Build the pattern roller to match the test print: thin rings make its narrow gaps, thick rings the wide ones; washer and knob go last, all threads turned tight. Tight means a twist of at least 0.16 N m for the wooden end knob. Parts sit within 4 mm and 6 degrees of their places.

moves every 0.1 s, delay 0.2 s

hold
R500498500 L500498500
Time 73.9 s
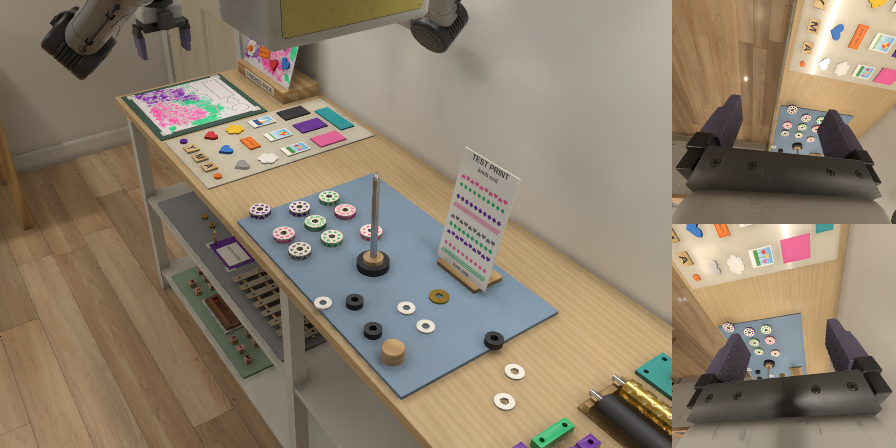C536 R491649661500600500583500555094e557629620 L400648625500600500583500555094e383613546

R500493500e500493500 L500493500e500493500
R500490500e500489500 L500489500e500489500
R500492501e500490500 L500491501e500490500
L500498500
hold
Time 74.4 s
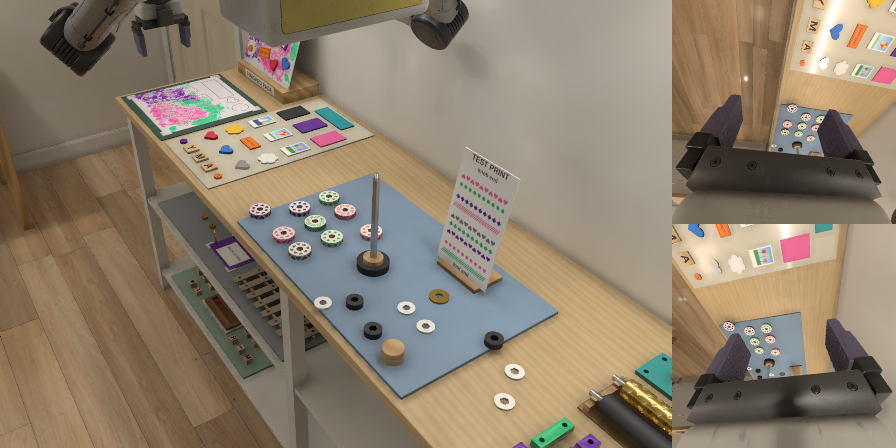C536 R491647662500600500583500555094e557626620 L400645625500600500583500555094e383610546

hold
R500499500
hold
B500500502
B500500506
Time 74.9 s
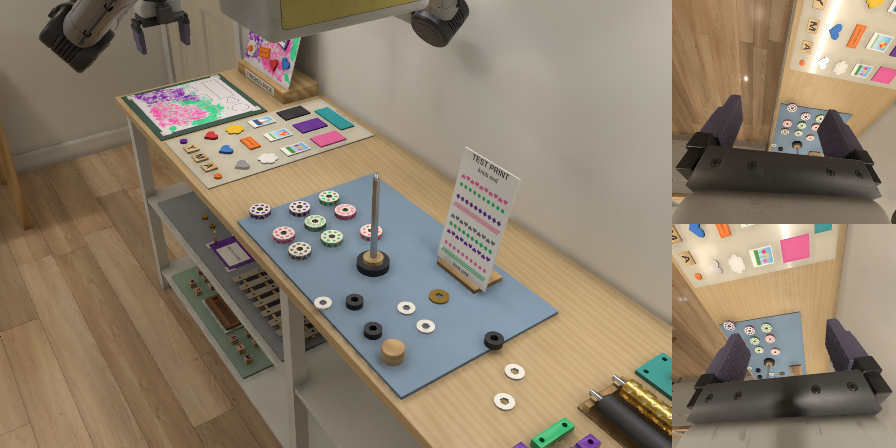C536 R491646662500600500583500555094e557626620 L400645625500600500583500555094e383610546

B500500513
B500500520
B499500527
B499500534
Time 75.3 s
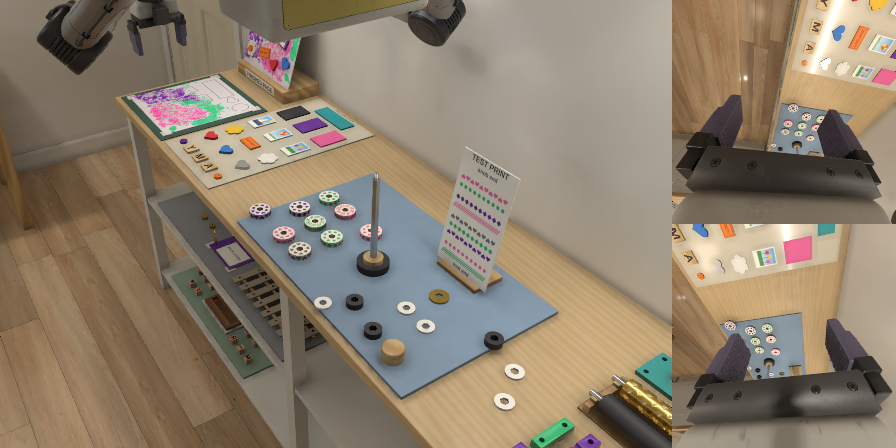C536 R488646661500600500582500557094e555626621 L397645623500600500582500557094e382609544

B499500540
B499500547
B499500552
B499500558
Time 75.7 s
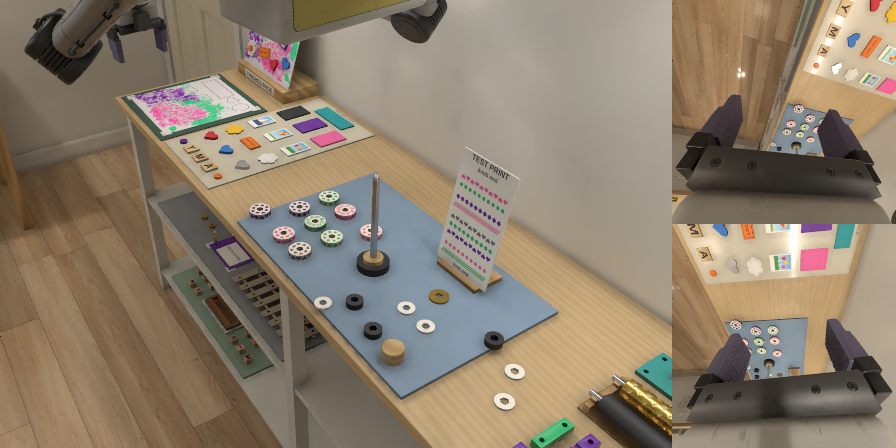C536 R471646659500600500574500567094e542626627 L386645610500600500574500567094e381609529

B499500563
B499500568
B499501572
B499501576
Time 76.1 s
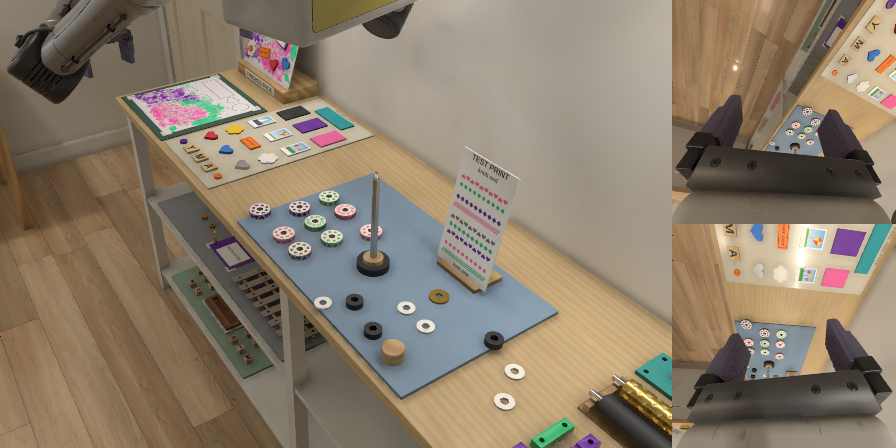C536 R451646654500600500563500578094e528626632 L374645591500600500563500578094e381609513

B498500579
B498501582
B498501584
B498501585
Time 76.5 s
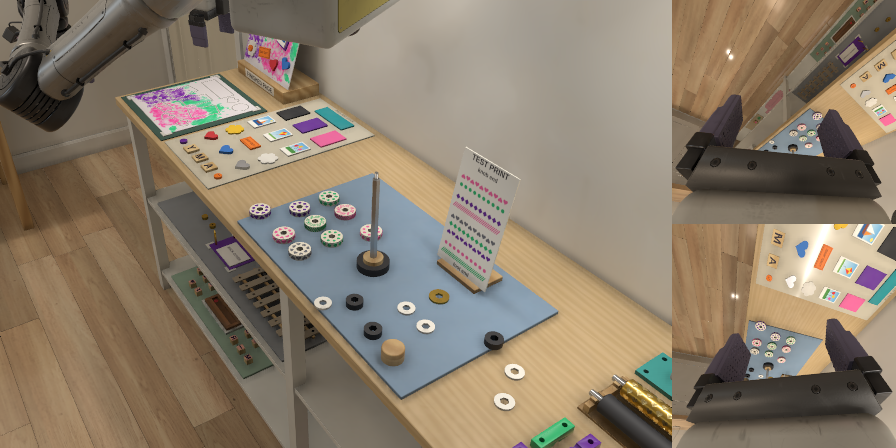C536 R423646640500600500544500590094e503626636 L362645562500600500544500590094e386609488

B499501586
B499501587
B498501588
B498502587
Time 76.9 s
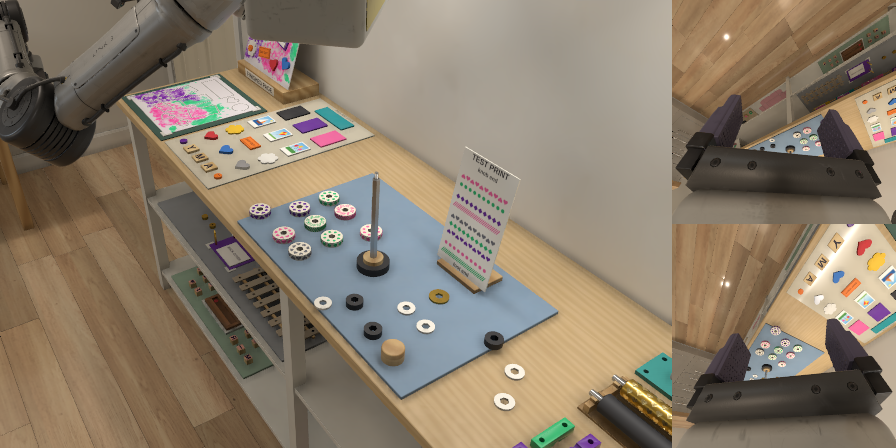C536 R393646614500600500517500599094e468626632 L357645522500600500517500599094e403609455

B499502585
B499502583
B499501581
B499501578
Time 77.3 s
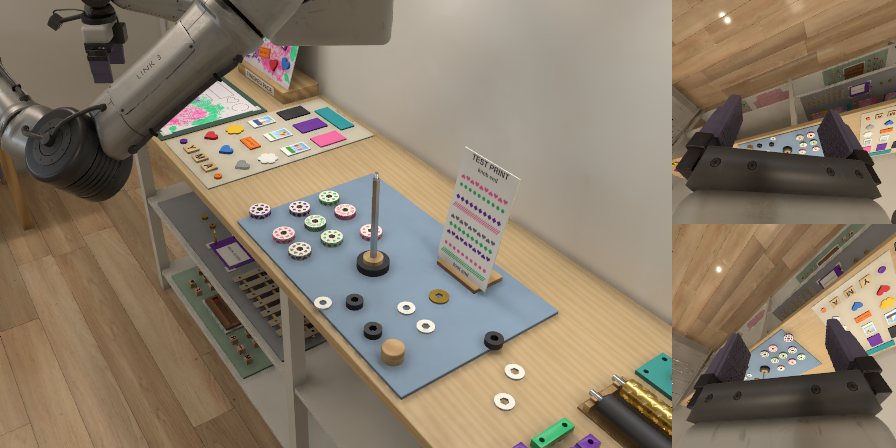C536 R376646588500600500495500600094e448626624 L361645490500600500495500600094e418610438

B500501575
B500502571
B499501566
B499501561
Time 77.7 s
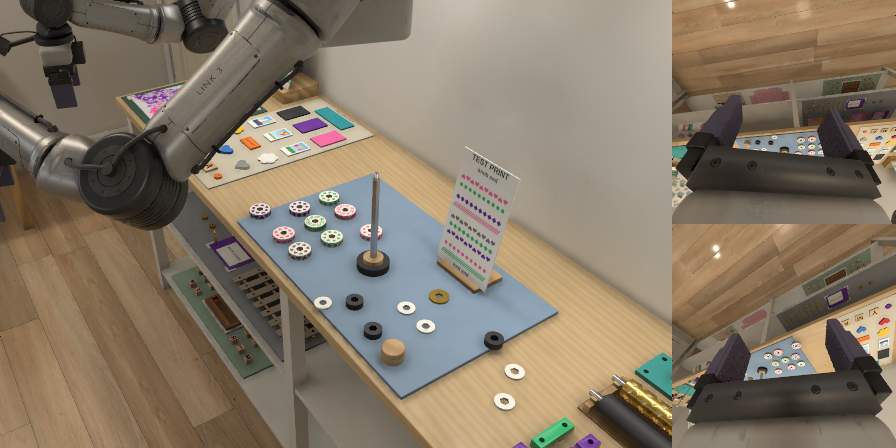C536 R364646558500600500472500596094e426626610 L371645460500600500472500596094e439610421

B500501556
B500501550
B500501544
B500501538
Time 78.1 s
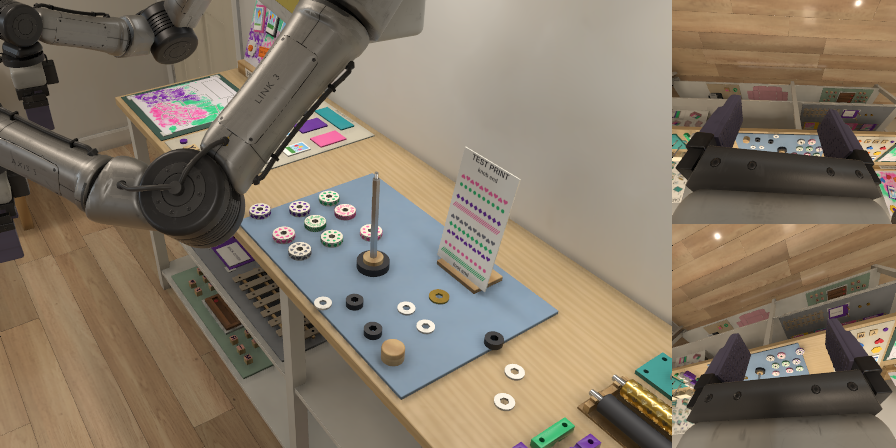C536 R360646531500600500454500589094e409626592 L386645436500600500454500589094e463609411

B500500532
B500500525
B500500518
B500501511
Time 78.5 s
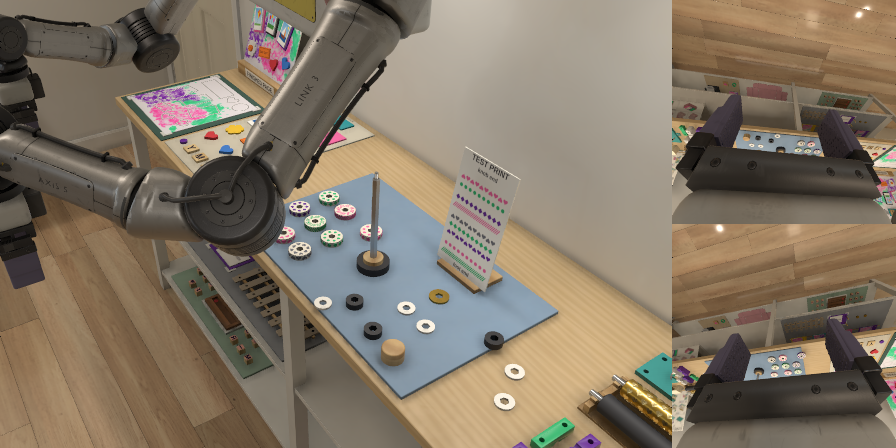C536 R359646519500600500447500585094e403626584 L394645427500600500447500585094e472610408

hold
R500500500
hold
hold
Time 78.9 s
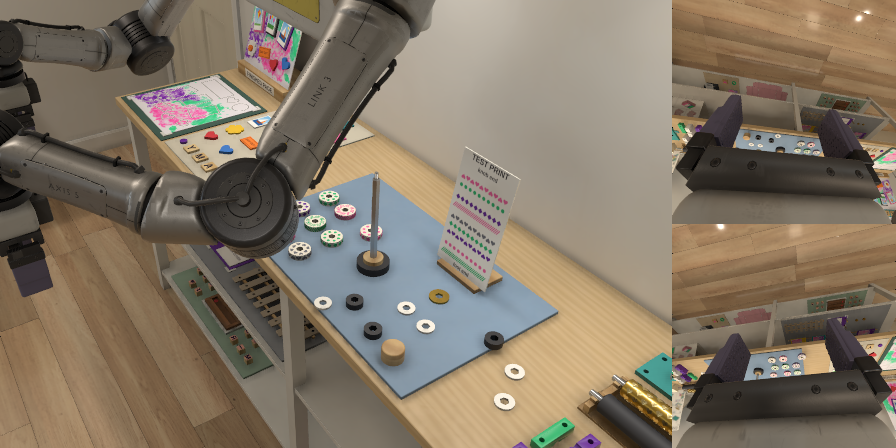C536 R359646515500600500444500583094e401626580 L396645424500600500444500583094e476610407

hold
R508504503500497500472e500497511 L509504501500502500460
R517510508500493500500e500493523 L520509502500505500460
R529517514500489500500e500487537 L534515504500509500460
R537521517500487500500e500483543 L542518505500512500500
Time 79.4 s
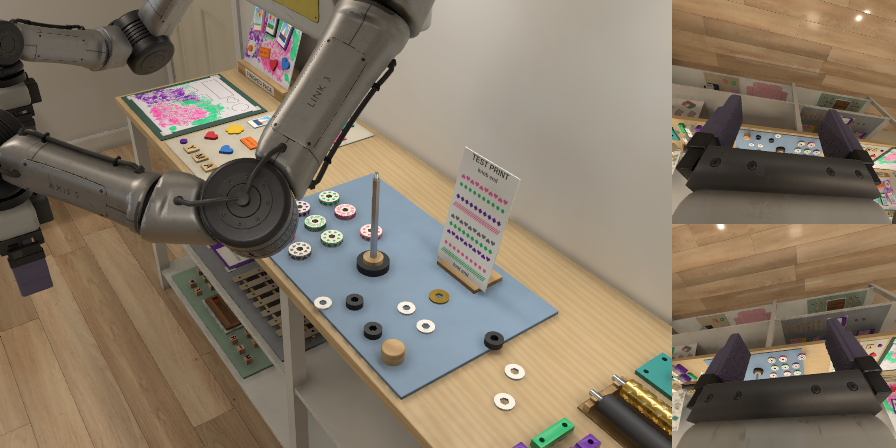C536 R361647516500600500442500581094e401624585 L399646424500600500446500584094e479611406

R542524519500485500500e507487541 L548521505500513500500
R545525520500483499500 L550522505500514499463
R546526519500482499500 L551522505500514499500
R545526519500483500500 L550522505501514500500
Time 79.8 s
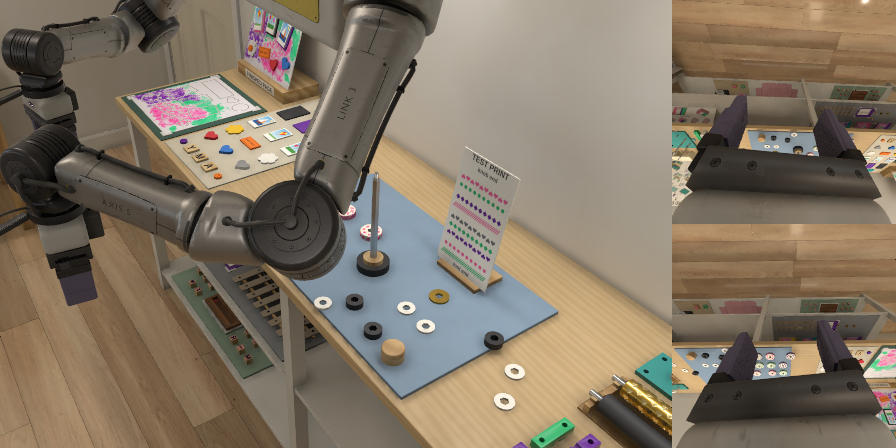C536 R374655522499600500429499571070e402620598 L414652426499600500459500591078e492615402

R544525520500483500500 L550522505501513500500
R545525520500483499500 L551522505500513499500
R545525520500483499500e522498522 L550522506500514499500
R545525520500483500500e524499520 L550522506500514500500
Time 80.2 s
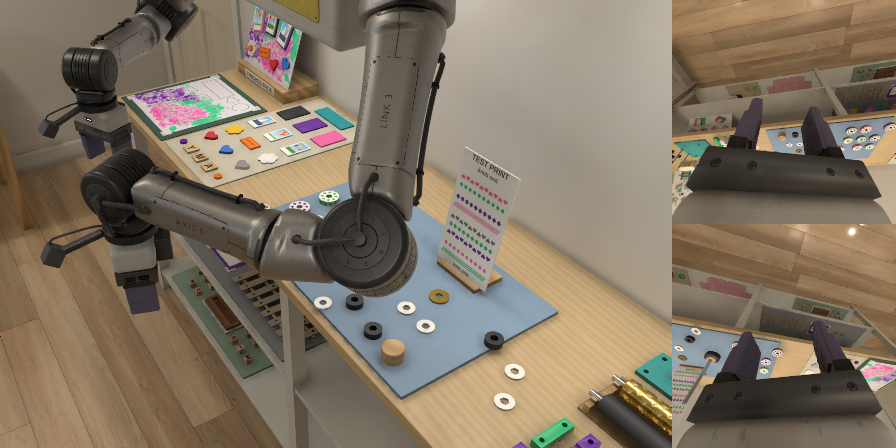C536 R394666530499600500414499550066e410618610 L435662428500600500478500598050e511616397

R545526519500484500500 L551522505500514500500
R544525519500484500500 L551522505500514500500
R544525520500483500500 L550522505500514500500
R544525520500483500500 L550522506500514500500
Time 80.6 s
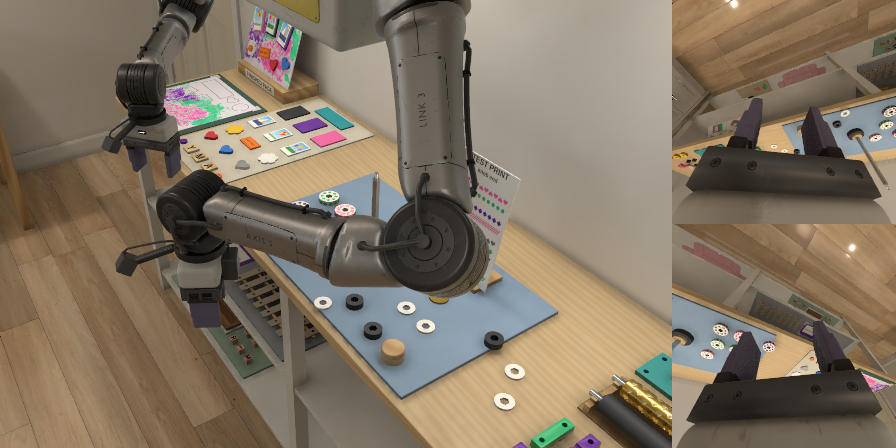C536 R413676539500600500404500528066e419617619 L457671430500600500498500600050e529614395

R544526520500483500500 L550522505500513500500
R545525520500483499500 L550522505500513500500
R545525520500483499500 L550522505500514499500
R544525519500483500500 L550521506500514499500
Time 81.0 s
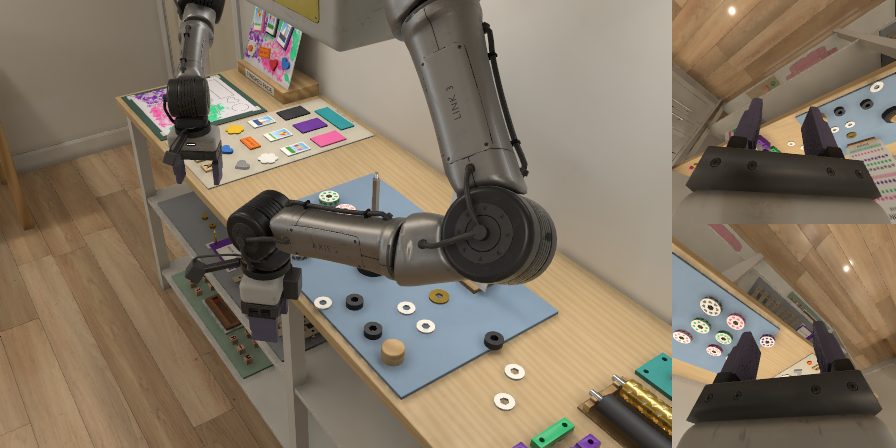C536 R434689548500600500400500500066e428616626 L480681433500600500521500598050e549607394

R544525519500483500500 L550521505500514500500
R545525520500484500500 L551522505500514500500
R545525520500484500500 L551522505500513500500e518487501
R545525520500483500500 L551522505500513500500
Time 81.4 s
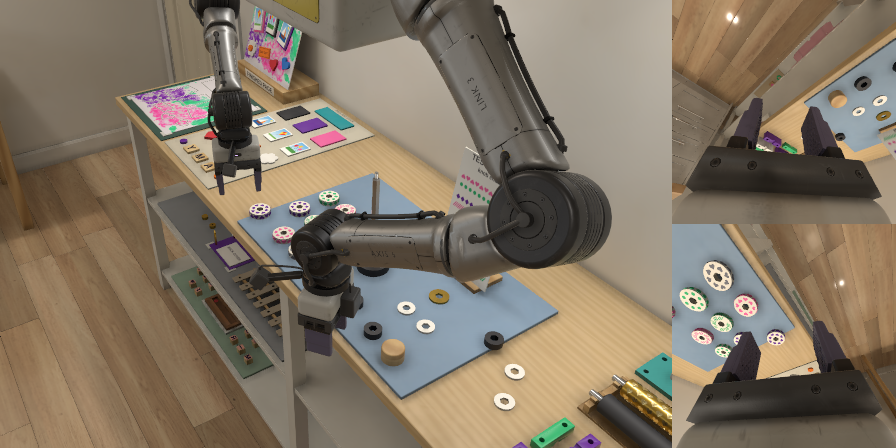C536 R450698555500600500402500478066e434616627 L499689435500600500538500592050e557603394

R544525519500483500500 L550521505500514500500
R544525520500483500500 L550522506500514500500
R542524519500484500500 L550522506500514500500
R539521517500486500500 L550521505500513500500
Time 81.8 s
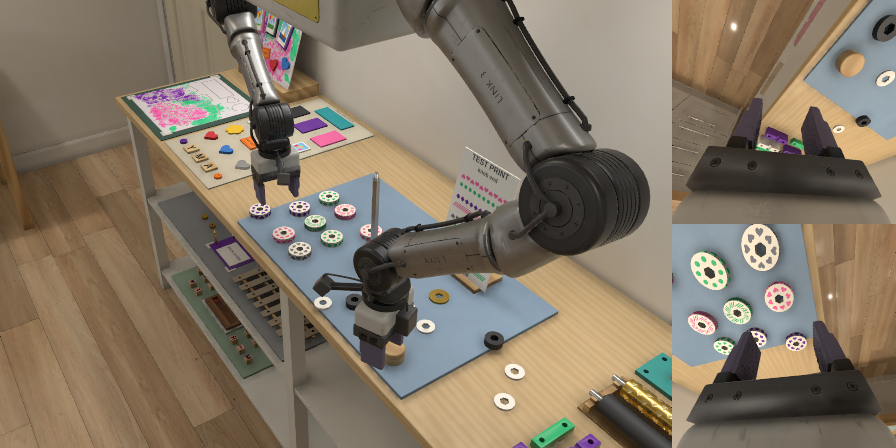C536 R469709564500600500411500455066e442618627 L520699437500600500556500583050e564598395

R530516513500489500500 L551521505500513500500
R520511509500492499500 L551521505500514500500
R509506505 L549522505500514500500
R503502502500499500500 L549522505500514499500
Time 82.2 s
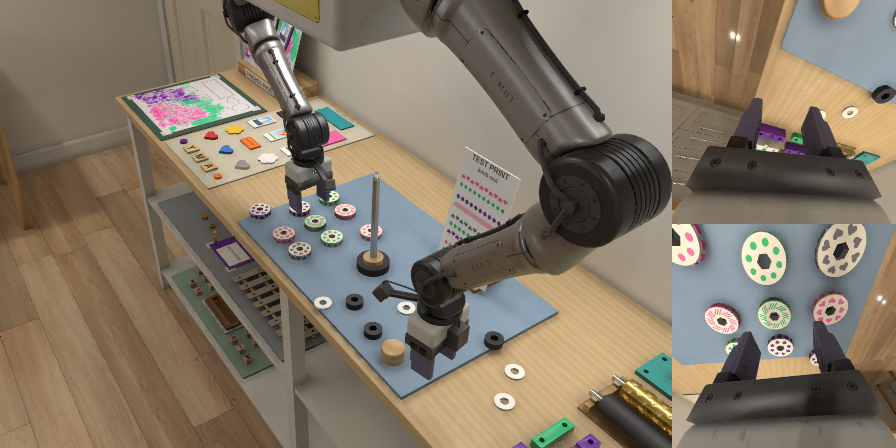C536 R486718571500600500423499436066e451622625 L545709440500600500573500568050e572597399

L548520506500513499500
L544518505500512500500
L534514503500509500500
L523510502500506500500
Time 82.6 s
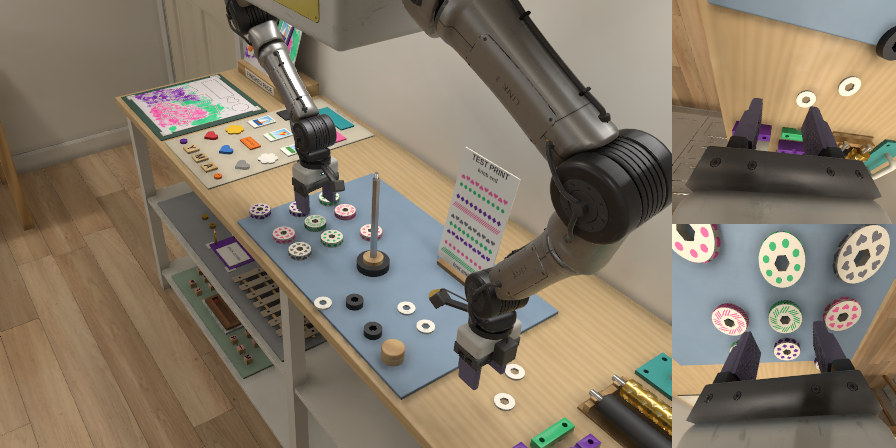C536 R488719572500600500424500435066e452622625 L562717442500600500584500554050e575600404

L511505501
hold
hold
hold
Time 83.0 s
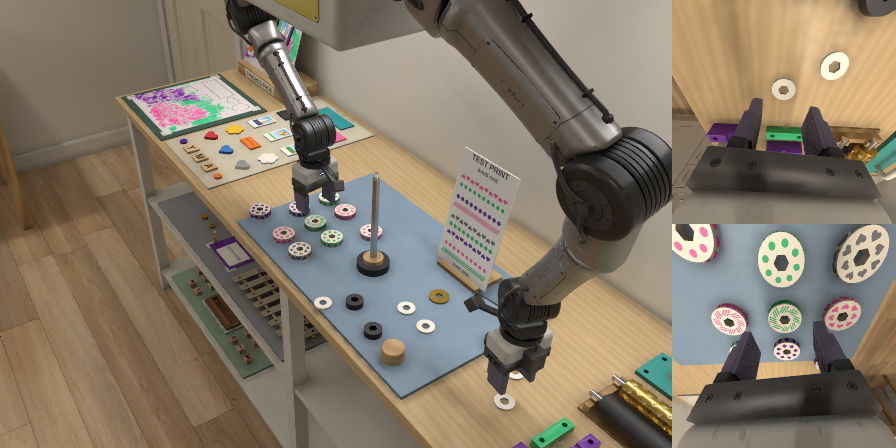C536 R488719572500600500424500435066e452622625 L573722443500600500589500545050e578601408

R500507500
R499515501
R499522500
R499524500
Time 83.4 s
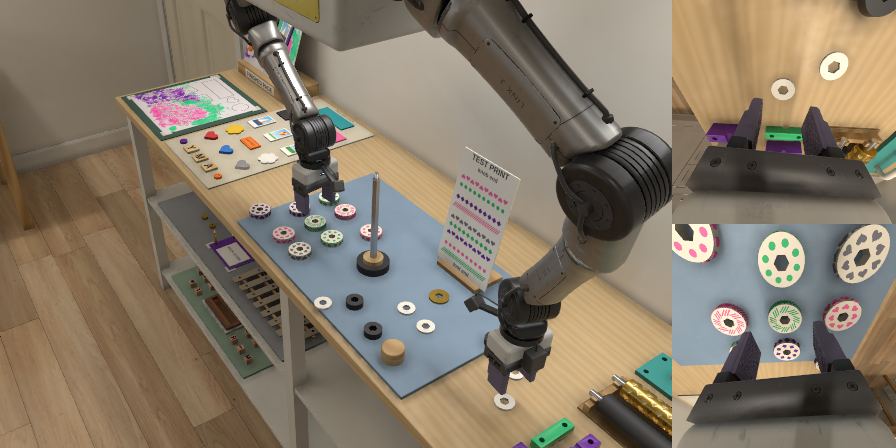C536 R487721572500600500424500435066e452623624 L573722443500600500589500546050e578602408

R499523500
R499519500500500500483
R500513500
R501507500
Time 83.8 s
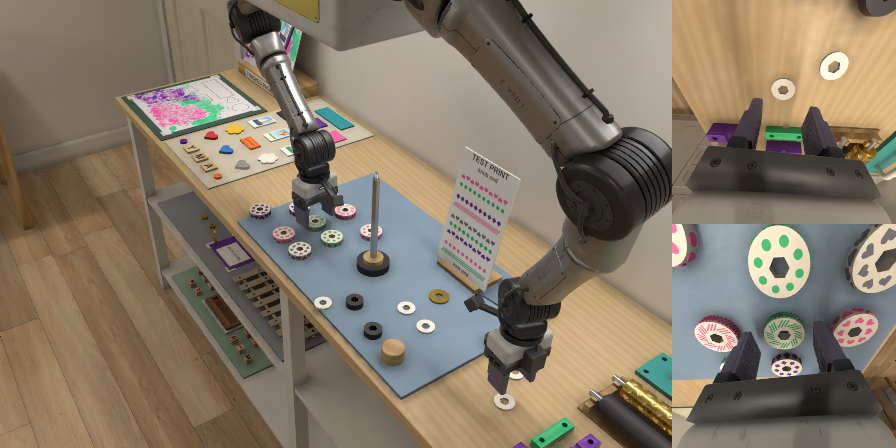C536 R487730572500600500424500435066e454626620 L573722443500600500589500546050e578602408

R500503500
hold
hold
hold
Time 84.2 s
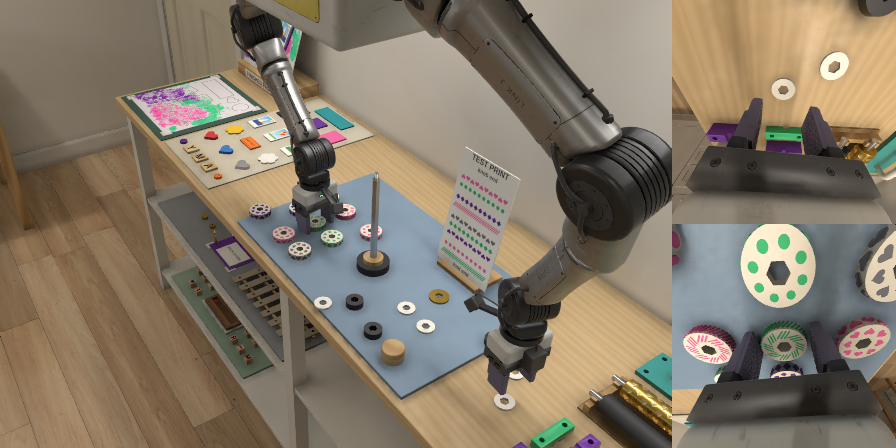C536 R487734572500600500424500435052e455628618 L573722443500600500589500546050e578602408

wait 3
R500498501
R501490500
R502480499
R505467494e493491512
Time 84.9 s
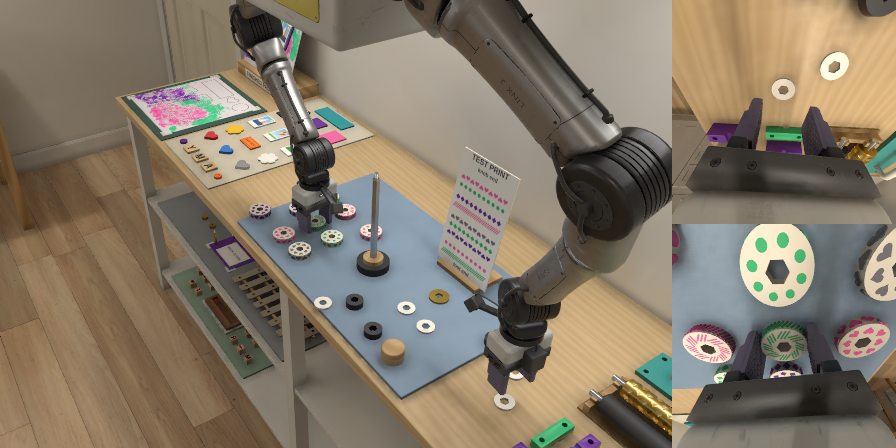C536 R487732572500600500424500435051e454627619 L573722443500600500589500546050e578602408

R509458489
R513453483
R517451481
R518451480
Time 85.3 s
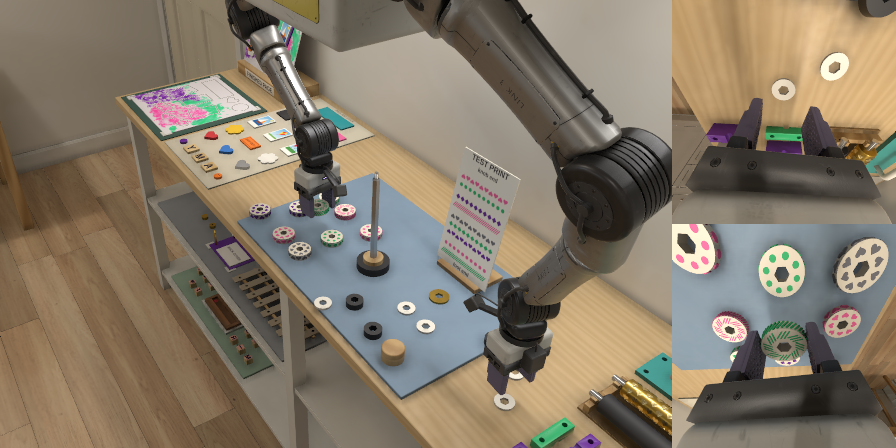C536 R489718569500600500424500435051e453624623 L573722443500600500589500546050e578602408

R517452479
R518452479
R518452479
R518452479
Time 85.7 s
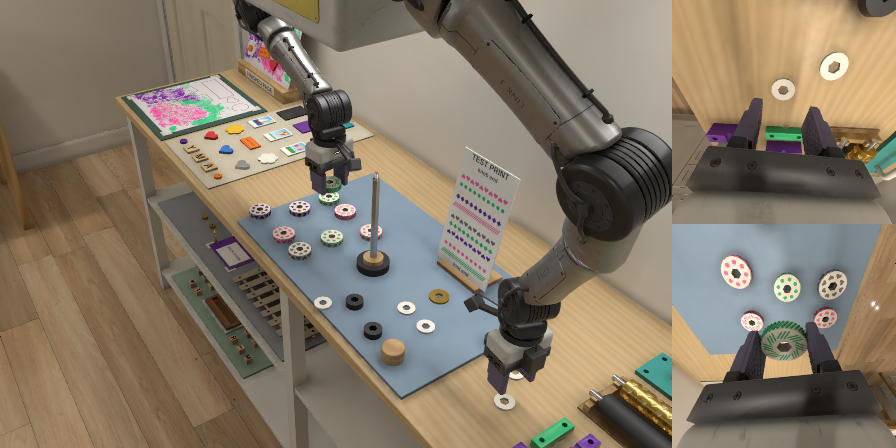C536 R497698561500600500424500435051e457621626 L573722443500600500589500546050e578602408

R518453477e523505491
R522458473
R526465469
R530476466
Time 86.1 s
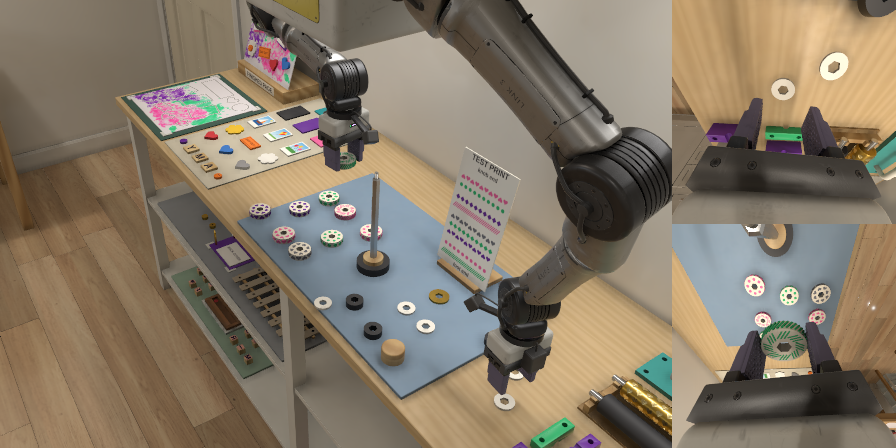C536 R505676550500600500424500435051e468623623 L573722443500600500589500546050e578601408

R530487465
R524495471
R516499481
R508501491
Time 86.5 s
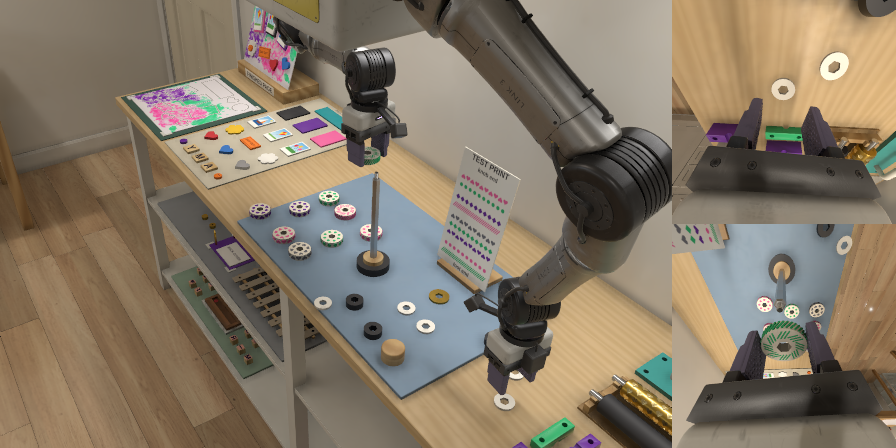C536 R516669538500600500424500435051e481627614 L573722443500600500589500546050e578602408

hold
hold
hold
R499510500 L500507500
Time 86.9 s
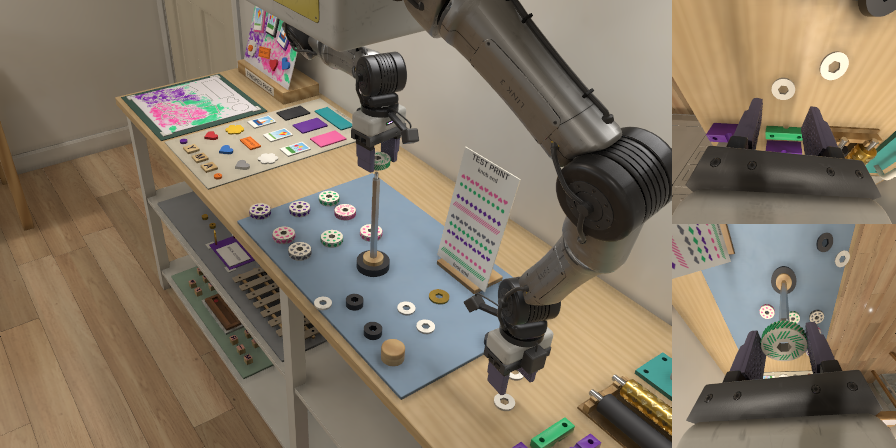C536 R519669534500600500424500435051e486628609 L573722443500600500589500546050e578602408

R499520500 L499515500
R499521500 L498522501e492518509
R500515500 L498525501
R500512500 L499524501
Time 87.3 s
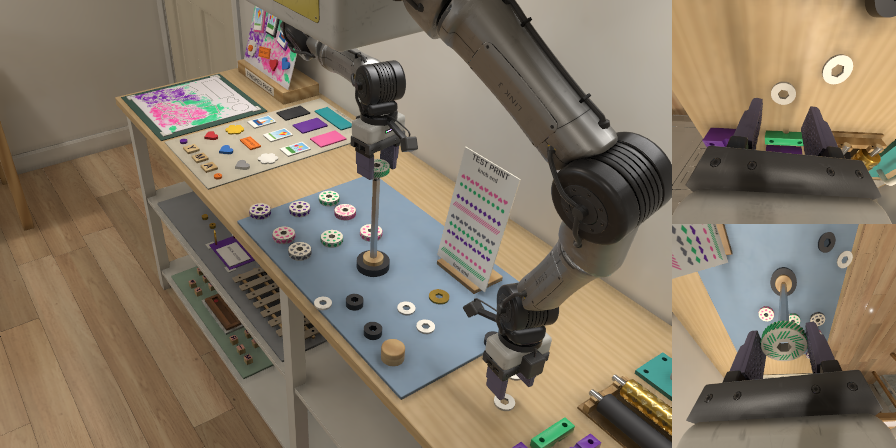C536 R519674534500600500424500435051e485629609 L573726443500600500589500546050e577604409

R500512500499500499500 L499520501500500500482
R500513500494500495500 L500513500
R500514500489500491500 L500507500
R500514500486500488500
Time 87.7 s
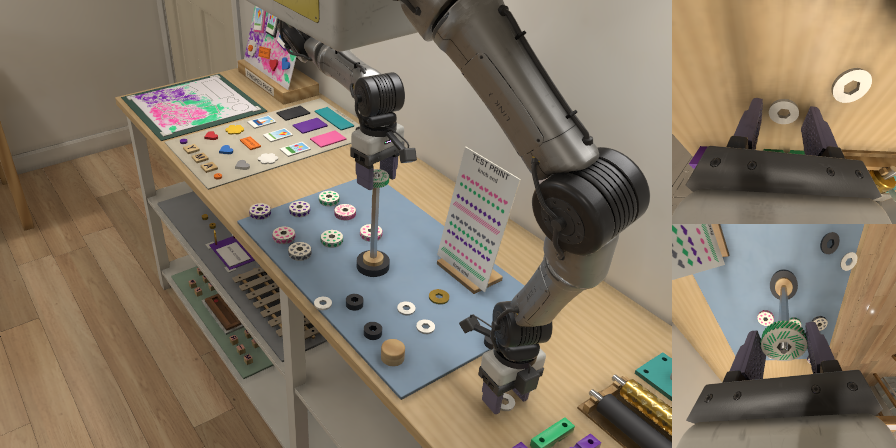C536 R519680534501600498424500435051e483630608 L573735443500600500589500546050e574612414

R501514499485500487497e468499513
R501514499485500487500
R500513499485500487500
R500510500485500487500
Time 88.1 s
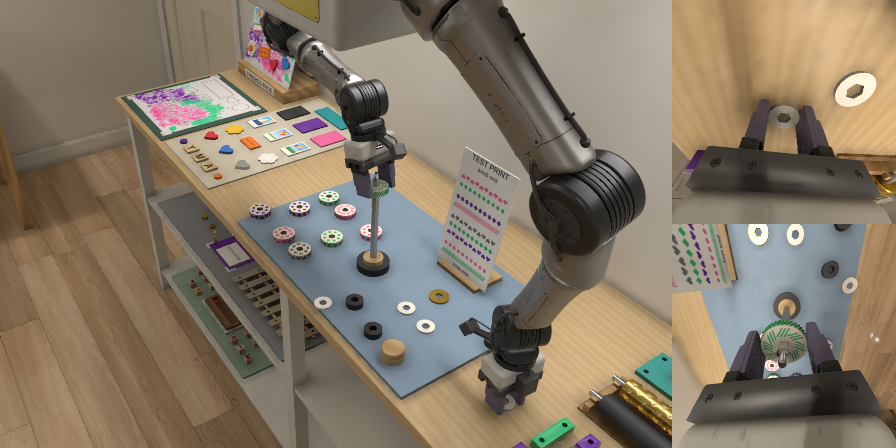C536 R520686534520595476424500435051e470629615 L573736443500600500589500546035e574613416

R500507500485500488500
R501508500485500488500
R501511499485500487500 L500499500
R500514499486500487500 L499493500
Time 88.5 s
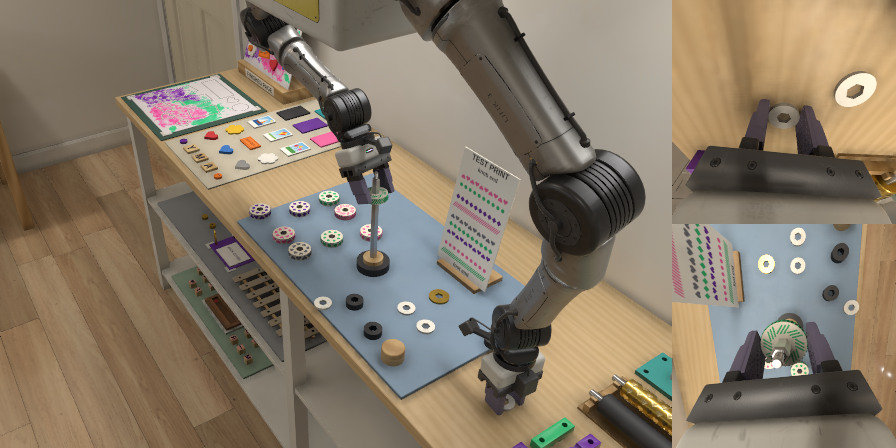C536 R520690534536583457424499435051e460627618 L573736443500600500589500546035e574613416

R500515499487500488500 L499485501
R500522500491500493500 L496477507
R500531500 L492472515
R500540500 L487471524
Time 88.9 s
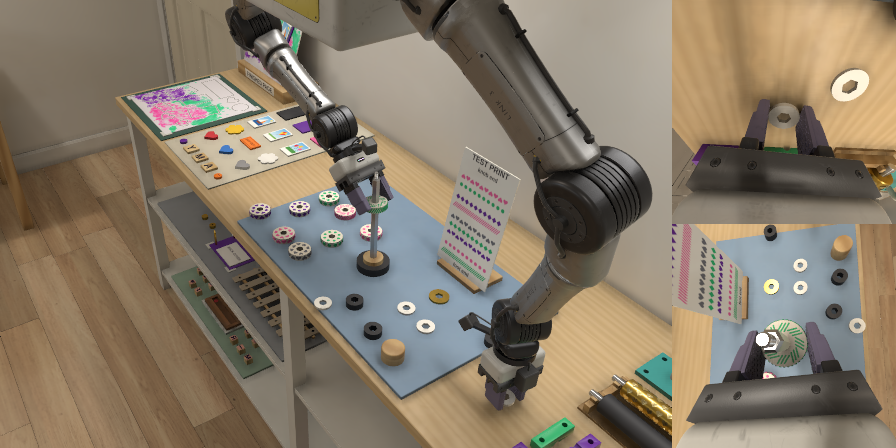C536 R520695534547568444424500435051e454628618 L572732444500600500589500546035e574611414

R500545500 L483473529500499500500
R500548501 L480475533
R500545500500500500510 L481475534500499500500
R500530500 L481475534
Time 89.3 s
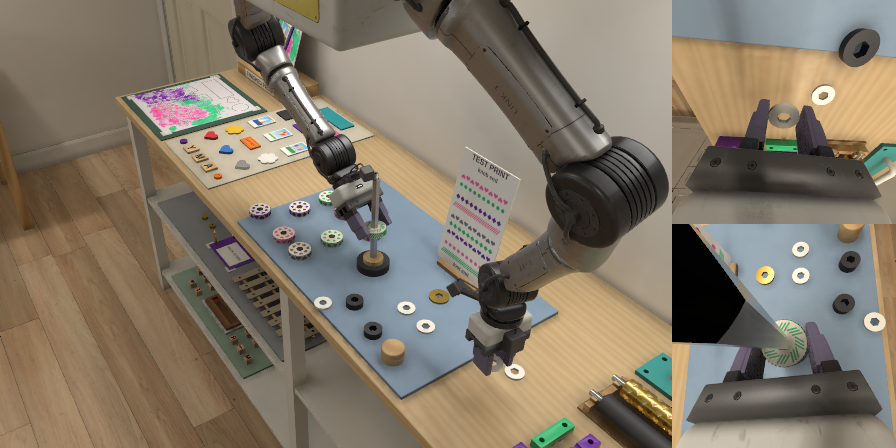C536 R520713534548567443424499435051e455632612 L566720454500600500588500547035e576606410

R500514501 L481475534500499500500
L481476533e499507506
L481476533500499500500e498509507
R499500501 L480476533
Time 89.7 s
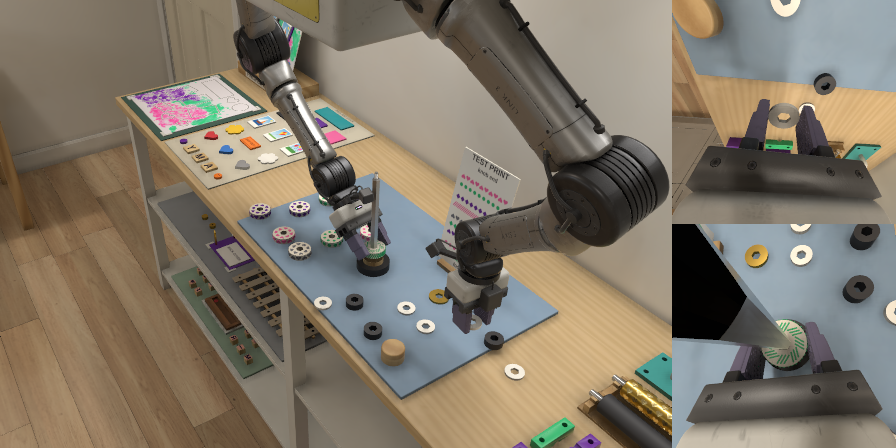C536 R520724534548567443424499435058e459636604 L557708470500600500588500548035e577607412

R498500502501500500500 L481475533500499500500
R494498507503500502500 L481475533
R490497513505500504500 L480475533500499501500
R487496522508500507500 L480475534501499500500
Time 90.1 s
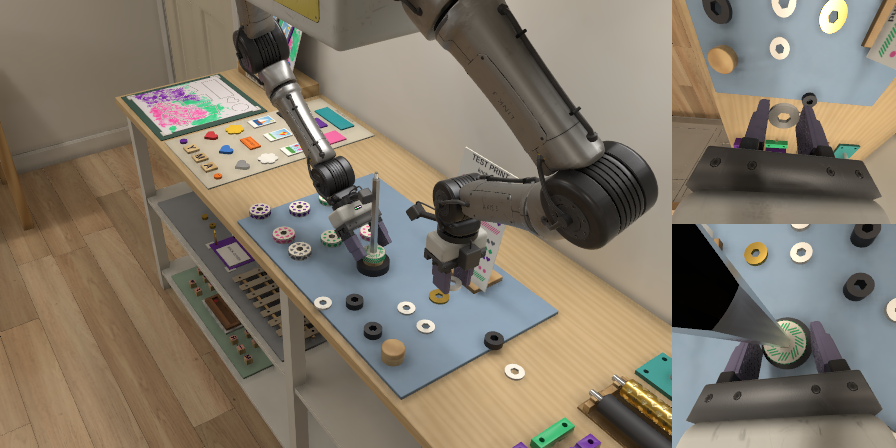C536 R519723534548567443424500435061e458636604 L550699482500600500587500549035e577610416

R487496527511500509505 L481475533500499500500
R491497526512500510500 L481475533500499500500
R497500522513500511500 L481475533e496519527
R502501519513500512500 L481476533500499500500e494520530
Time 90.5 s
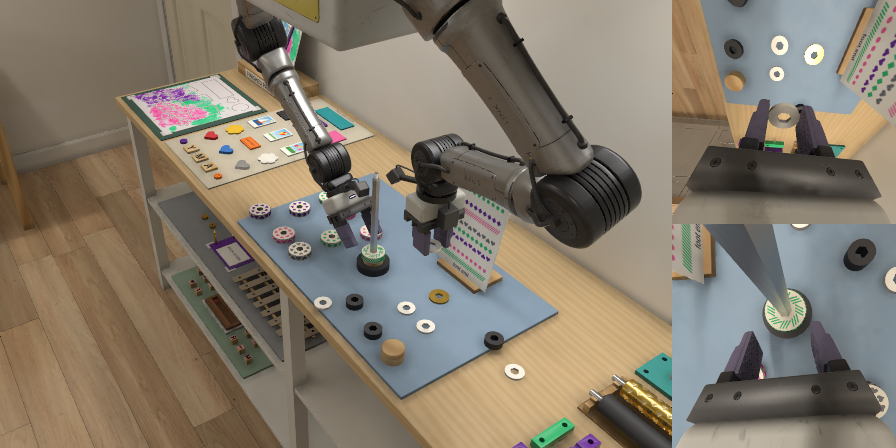C536 R514722545538581455424500435061e458631614 L541687498500600500587500550035e577618428

R504501518513500512500 L481476533e494519533
R506501519514500511500 L481478535500499500500e493518537
R507501519514500511500 L479481535500499500500e491519540
R508501519514500512500 L478485537500499500500e488518543
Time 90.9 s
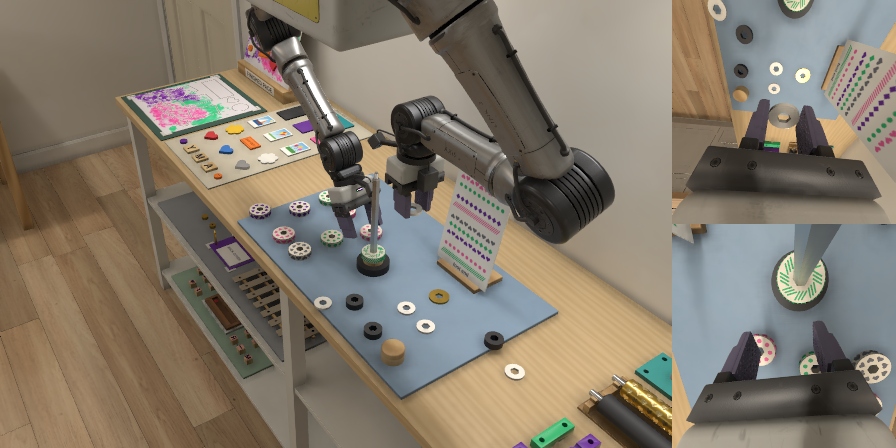C536 R515722552526592469424500435066e464628617 L534678510500600500586500551035e575625437

R508501520513500512500 L478489538500499500500e486517544
R508500518512500511500 L480494535500499500500e485514540
R506500516511500510500 L482498531
R505500512509500507500 L486500523
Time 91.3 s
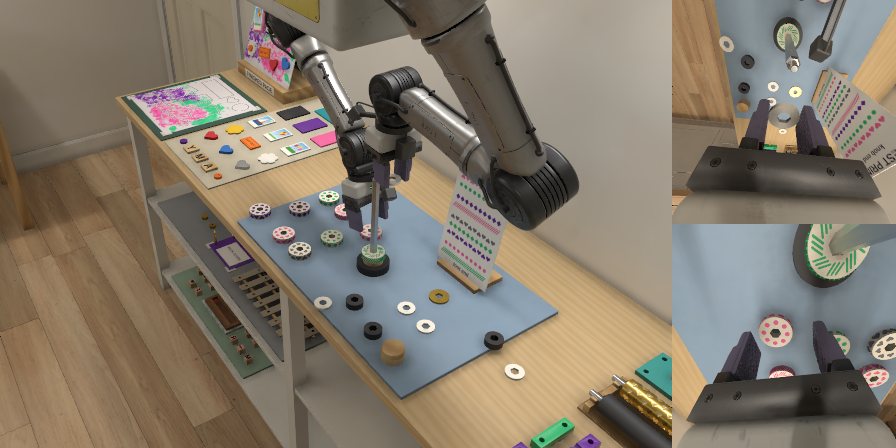C536 R518723560510599488424500435066e475626617 L525672525500600500585500552035e570632455

R504500508506500505500 L491500516500499500500
R502500504 L495500508
hold
R499500500501500500500
